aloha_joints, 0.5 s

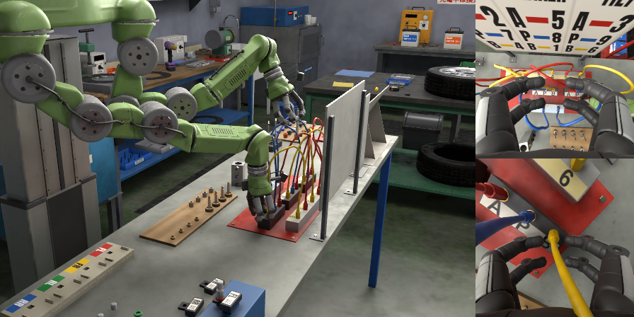R joints -53 48 20 12 24 -89 129, 451 291 35, 8 6 -100, 65 -76 1, 28, tips 19 -22 131, 18 21 131, -18 21 130, -18 -21 130. L joints 43 -18 97 49 68 -133 106, 482 466 302, 48 2 -88, 4 -100 0, 27, tips 18 22 131, 18 -21 130, -18 -21 130, -18 21 130. Torso joints 798. Base. Camera 1014 -971 720, -43 84 -34, 89 46 1
[0.754, -0.310, 1.687, 0.863, 1.186, -2.313, 1.857, 0.22, 0.018, 0.022, 0.131, 0.018, -0.021, 0.130, -0.018, -0.021, 0.130, -0.018, 0.021, 0.130, -0.932, 0.830, 0.356, 0.208, 0.425, -1.545, 2.249, 0.22, 0.019, -0.022, 0.131, 0.018, 0.021, 0.131, -0.018, 0.021, 0.130, -0.018, -0.021, 0.130, 0.798, 0.000, 0.000, 0.000]

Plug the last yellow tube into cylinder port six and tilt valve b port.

[0.754, -0.311, 1.687, 0.864, 1.186, -2.313, 1.857, 0.22, 0.018, 0.022, 0.131, 0.018, -0.021, 0.131, -0.018, -0.022, 0.130, -0.018, 0.021, 0.130, -0.937, 0.748, 0.485, 0.205, 0.436, -1.592, 2.323, 0.22, 0.019, -0.022, 0.130, 0.018, 0.022, 0.131, -0.018, 0.021, 0.130, -0.018, -0.021, 0.130, 0.798, 0.000, 0.000, 0.000]
